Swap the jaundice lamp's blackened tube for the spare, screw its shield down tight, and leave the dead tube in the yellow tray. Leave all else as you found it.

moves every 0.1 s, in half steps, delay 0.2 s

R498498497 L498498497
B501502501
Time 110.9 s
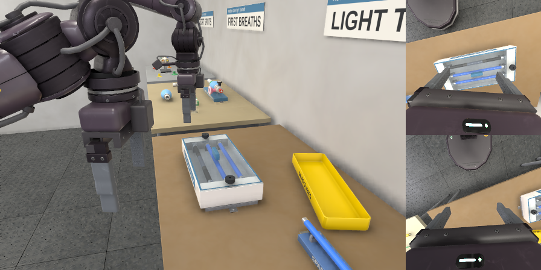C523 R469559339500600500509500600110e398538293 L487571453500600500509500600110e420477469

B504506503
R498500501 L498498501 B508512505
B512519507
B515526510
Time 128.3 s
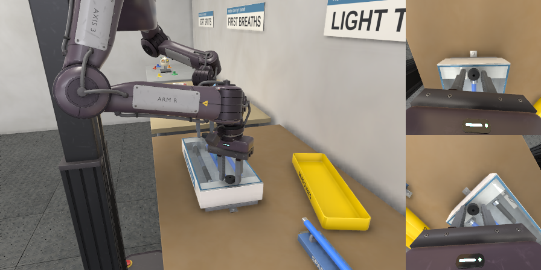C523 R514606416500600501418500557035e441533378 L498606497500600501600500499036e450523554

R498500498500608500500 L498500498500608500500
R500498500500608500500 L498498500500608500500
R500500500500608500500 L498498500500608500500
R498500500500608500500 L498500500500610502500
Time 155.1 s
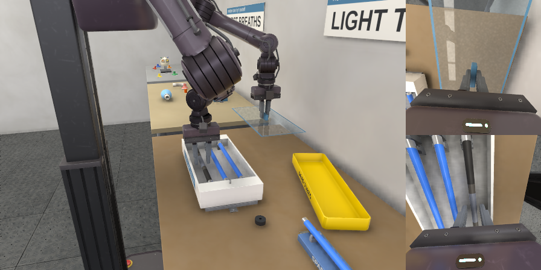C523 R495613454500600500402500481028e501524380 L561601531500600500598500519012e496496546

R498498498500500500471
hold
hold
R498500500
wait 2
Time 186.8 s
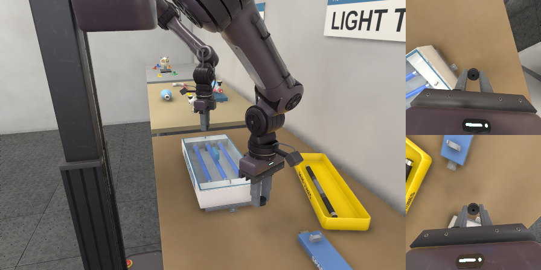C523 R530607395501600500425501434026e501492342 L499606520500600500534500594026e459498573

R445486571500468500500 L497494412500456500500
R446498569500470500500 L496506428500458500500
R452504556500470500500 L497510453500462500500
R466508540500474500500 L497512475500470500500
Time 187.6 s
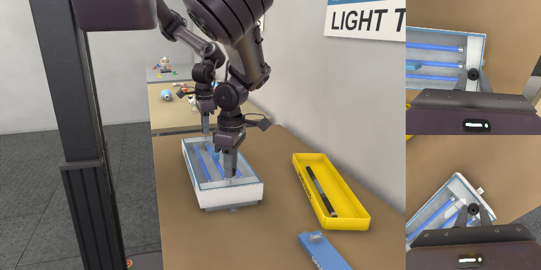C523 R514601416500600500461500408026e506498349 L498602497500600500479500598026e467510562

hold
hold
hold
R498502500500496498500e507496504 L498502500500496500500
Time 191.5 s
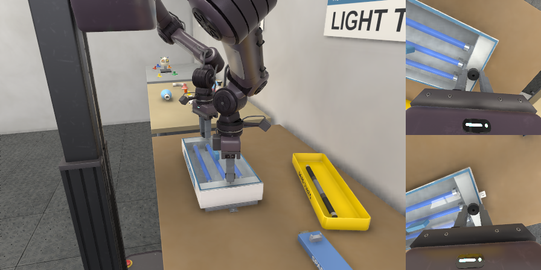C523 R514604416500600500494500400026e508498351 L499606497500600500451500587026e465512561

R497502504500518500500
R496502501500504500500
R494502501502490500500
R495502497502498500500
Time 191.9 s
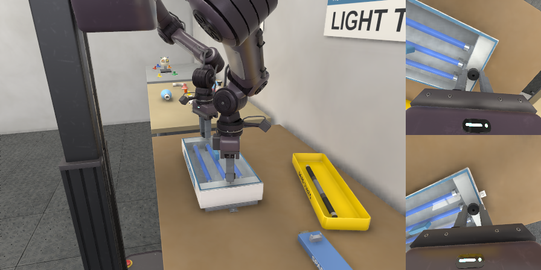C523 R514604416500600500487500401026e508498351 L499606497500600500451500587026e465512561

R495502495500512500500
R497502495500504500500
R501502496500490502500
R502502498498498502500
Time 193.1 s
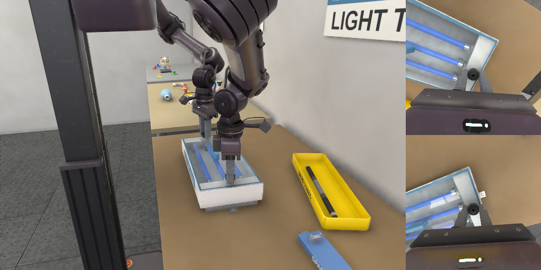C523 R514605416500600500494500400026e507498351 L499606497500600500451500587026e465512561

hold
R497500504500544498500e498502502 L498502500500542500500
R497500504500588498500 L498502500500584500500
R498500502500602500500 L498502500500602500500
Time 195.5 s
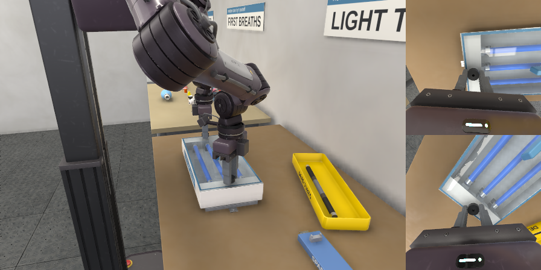C523 R514606416500600500556500583026e488513349 L498606497500600500500500400026e492490556

R499500504502542498500e399564537 L498502500500544500500e496506501
R499500504502548498500e385566557 L498502500500548500500
R498500502502552498500e389556568 L500502500500552500500
R498500502500554498500 L500502500500554500500e500502498
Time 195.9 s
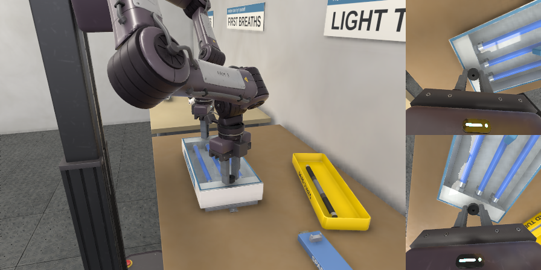C523 R514606416500600500578500562026e475521353 L498606497500600500469500405026e492490556

R500500502500570498500 L500502500500570500500e493508503
R498500500500590498500 L500502500500590500500e502500498
R498500500500600500500 L500500500500602500500e505498497
R496500499500602500500 L500500500500604500500e500502498
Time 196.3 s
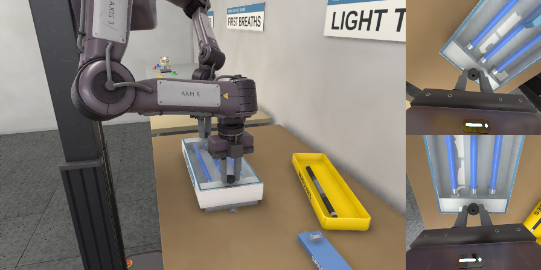C523 R514606416500600500598500522026e452532369 L498606497500600500431500428026e492490556

R496500499500602500500 L500500500500604500500e500500500
R496500497502604500500 L500500500500604500500e500500500
R496500497500604500500 L498500500500604500500
R496500497500600500500 L498498500500600500500
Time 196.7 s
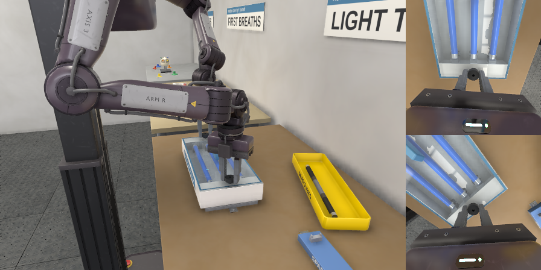C523 R514606416500600500585500447026e435532383 L498606497500600500400500498026e493490556

R496500497500568500500 L498498500500566500500
R496500497500526500500 L498498500500526500500
hold
hold
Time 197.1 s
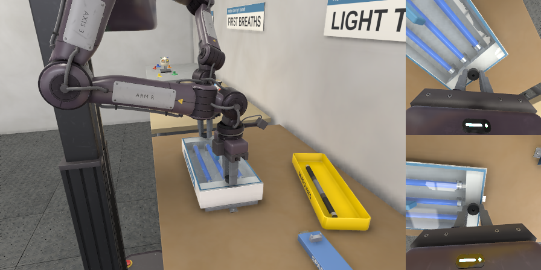C523 R514606416500600500533500405026e430531390 L498606497500600500420500561026e496486553

R496500497500500500510 L498498500500500500510
hold
hold
hold
hold
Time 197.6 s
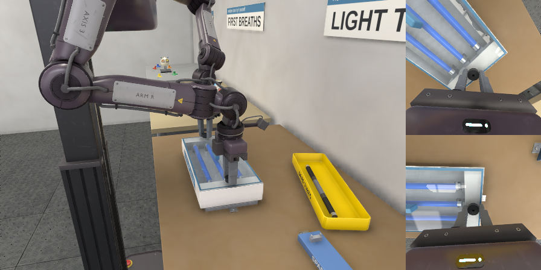C523 R514606416500600500530500405026e430531390 L498606497500600500422500563027e496486553

hold
R500498500500482500500 L500500500500482500500
R500498500500438500500e504502503 L500500500500440500500
R500498500500404500500 L498500500500404500500
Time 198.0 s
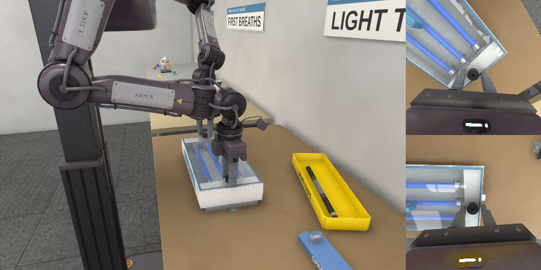C523 R514606416500600500530500405036e429531390 L498606497500600500422500563036e496486553

R498500502500392500500 L496500499500392500500
R498500500500392498500 L496500499500392500500
R500498500502392500500 L498498498500392500500
R498498500500392500500 L498498498500390498500
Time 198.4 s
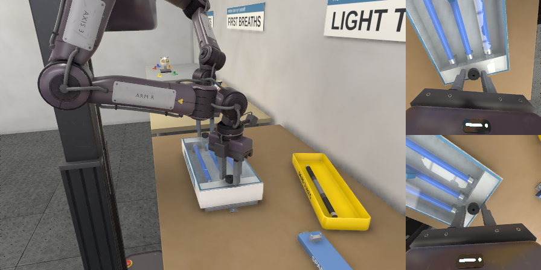C523 R514606416500600500580500441036e430531388 L499606497500600500400500505036e491491557

R498500500500392500500 L498500500500390498500
R498500500500392500500 L498500500500392500500
R500500500500392500500 L498500500500392500500
R500500500500392500500 L498500500500390500500
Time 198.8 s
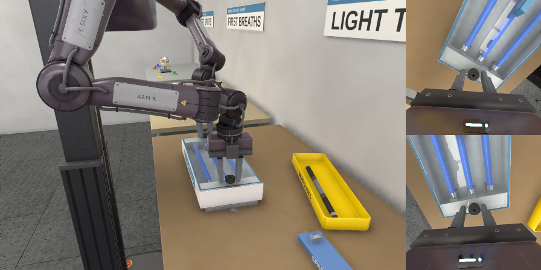C523 R514606416500600500598500520036e432531385 L498606497500600500429500429036e483498560

R498498500500392500500 L498500500500390500500
R498500500500392502500 L498498500500390500500
R498500500500392502500e541508480 L498498500500392500500
R500498500502392500500 L498500498500392500500
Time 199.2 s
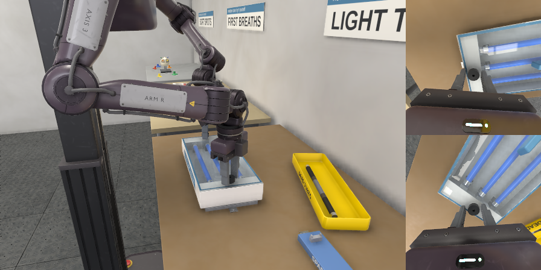C523 R514606416501600500551500586036e436532381 L498606497500600500505500400036e476503561

R498500500500392500500 L500500500502392500500
R498500502500392500500 L498498500500390500500e480518496
R498500500500392502500 L498498500500390498500
R498500500500392502500 L498500500500392500500
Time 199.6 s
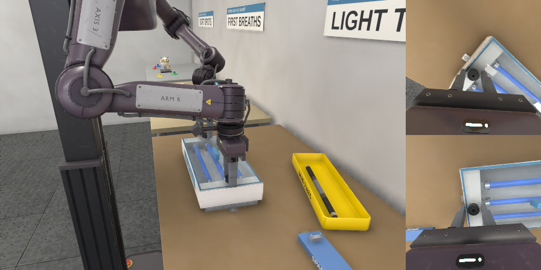C523 R514606416501600500470500595036e446533373 L499606497500600500577500437036e470508561

R500498502500392500500e573472441 L498500500500392500500
R498498502500392500500 L498500500500390500500
R498500498500392500500 L498500498500390500500
R498500500502392500500 L498500500500392500500
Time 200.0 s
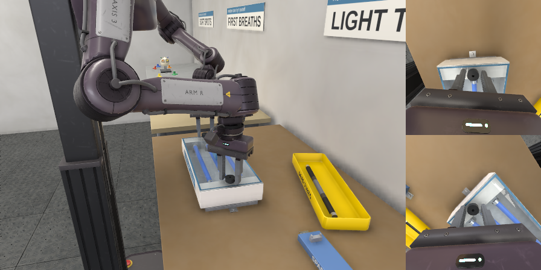C523 R514606416500600500409500541036e460529362 L498606497500600500599500515036e465512561

R498498502502392500500 L498498502500392500500
R498498502500392500500 L498498500500390500500
R498500502500392500500 L496500499500390500500e478520487
R500500502500392500500 L498500500500392500500
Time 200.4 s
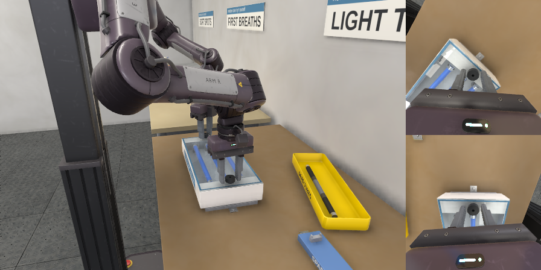C523 R514606416500600500408500460036e472522354 L499606497500600500555500583036e458517559

R500498502500392498500 L500498500500392500500
R498498500500408498500 L498498500500408500500
R496498499500450500500 L496500499500450498500
hold
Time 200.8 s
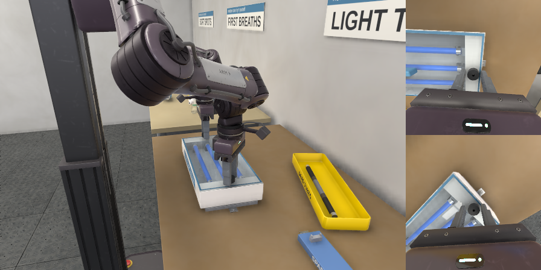C523 R514606416500600500467500405036e481518350 L499606497500600500475500597036e452522556

hold
R500500500500502500464 L500498502500502500464
hold
L498500500500500500500
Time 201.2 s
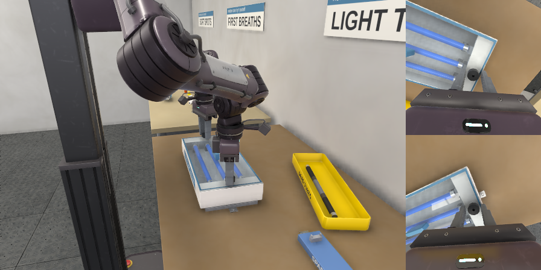C523 R514606416500600500489500401036e483516350 L498606497500600500454500589036e450523555

L498500500
hold
hold
R498498502500516500500 L498500500500518500500
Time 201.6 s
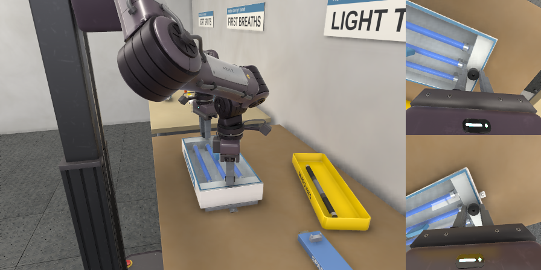C523 R514606416500600500488500401027e483516350 L499606497500600500455500589027e450523555

R498498502500560500500 L498500500500560500500
R498498502500596500500e467522512 L498500500502594500500
R498498502500608500500 L498500500502608500500
R498498502500610500500 L498500500500610500500
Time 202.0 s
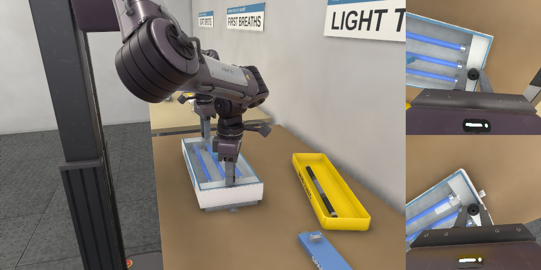C523 R514606416500600500469500405026e481517350 L499606497500600500474500597027e452522556

R498498502500610500500 L498500502500610500500e536476513
R498498502500610500500 L498500502500608500500
R498498502500608500500e453528529 L498500502500608500500
R498498502500608500500 L498500502500610500500
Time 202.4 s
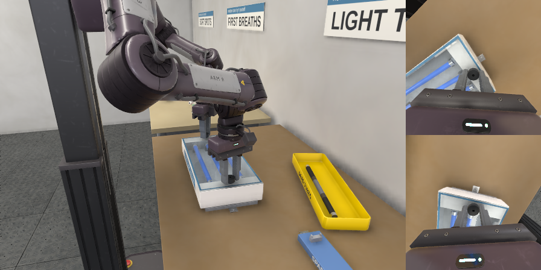C523 R514606416500600500409500459026e473522354 L499606497500600500554500584027e459517559

R498498502500610500500 L498500502500610500500
R498498502500610500500 L498500502500608500500
R498498502500610500500e439526551 L498500502500608500500
R498498502500610500500 L498500502500610500500
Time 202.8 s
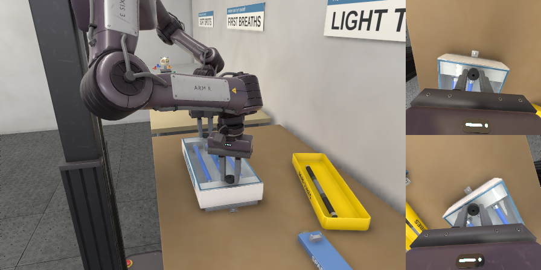C523 R514606416500600500408500540026e462528360 L498606497500600500599500516027e465513561

R498498502500610500500 L500500502500610500500e532476502
R498500502500608498500 L500500502500608500500
R498500500500608500500 L500500502500608500500
R498500500500608500500 L500500502500610500500
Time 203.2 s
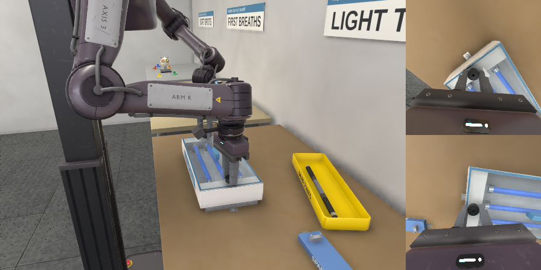C523 R514606416500600500469500595026e449532372 L498606497500600500578500438027e471508561

R498500500500608500500 L500500502500610500500
R496500499500610500500 L500500500500608500500
R496500499502610500500 L500500500500608500500e533474496
R496500499502608500500 L500500500500610500500
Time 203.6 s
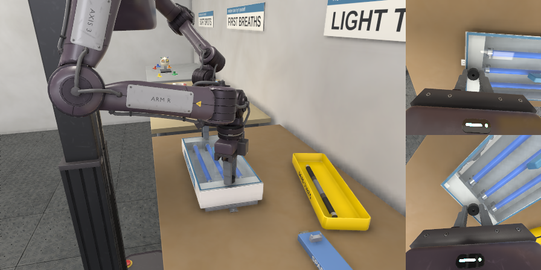C523 R514606416500600500558500581026e436532382 L498606497500600500496500400027e478502561

R496500499500608500500 L500500500500610500500
R496500499500610500500 L500500500500608500500
R496500499500610500500 L500500500500610500500
R496500499500608500500 L500500500500610500500
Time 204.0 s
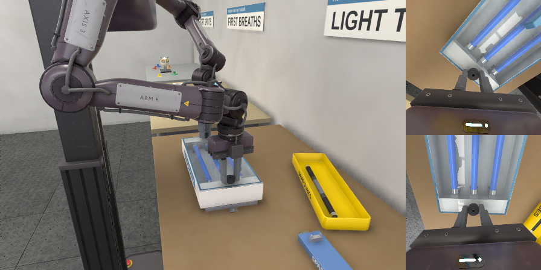C523 R514606416500600500598500522026e432532386 L498606497500600500430500428027e483498560

R496500499500608498500 L500500500500608500500
R496500499500610498500 L498500500500608500500e536466481
R496500499500610500500 L498500500500610500500
R496500499500592500500e504504529 L498500500500592500500
